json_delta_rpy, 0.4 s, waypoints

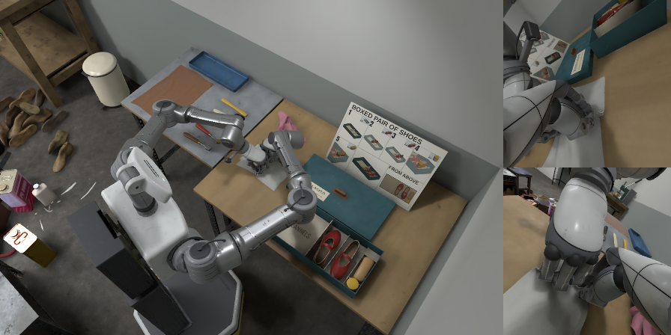R 633 99 17, -5 -1 -100, -19 98 0, 0, tips 17 40 135, 26 52 135, 5 54 135, -11 51 131. L 559 84 17, 5 3 -100, -61 79 -1, 0, tips 18 -48 131, 25 -63 135, 6 -63 136, -11 -61 132. Base. Camera -7 -678 1493, 31 45 -84, 78 -63 -4

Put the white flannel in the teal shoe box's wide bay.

{"right": {"position": {"x": 1.3, "y": -0.1, "z": 7.6}, "rotation": {"roll": 0.0, "pitch": 0.2, "yaw": 0.0}, "grip": 0.01, "thumb": {"thumb_x": 3.8, "thumb_y": 32.5, "thumb_z": -14.9}, "index": {"index_x": -6.6, "index_y": -17.0, "index_z": -7.6}, "middle": {"middle_x": 0.5, "middle_y": -8.9, "middle_z": -4.4}, "ring": {"ring_x": 0.0, "ring_y": 0.7, "ring_z": 0.0}}, "left": {"position": {"x": 0.1, "y": 0.1, "z": 7.9}, "rotation": {"roll": 0.3, "pitch": 0.3, "yaw": 0.0}, "thumb": {"thumb_x": 2.0, "thumb_y": -21.1, "thumb_z": -9.8}, "index": {"index_x": -2.2, "index_y": 17.0, "index_z": -7.0}, "middle": {"middle_x": -0.3, "middle_y": 9.3, "middle_z": -4.2}, "ring": {"ring_x": 0.0, "ring_y": 4.0, "ring_z": -1.0}}, "base": {"forward": 0.1, "left": 0.0, "turn_left": 0.0}}
